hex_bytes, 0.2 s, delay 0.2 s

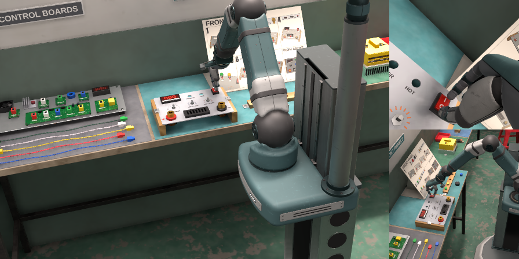R 15 1034 1829, 0 100 -1, -23 1 97, 7, tips 15 31 124, 15 61 126, 6 43 74. Base. Camera 1117, -4 56 83, 100 6 0

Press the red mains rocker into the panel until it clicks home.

800800800800800800FFF8008128017FF7F17FB800800800800800800
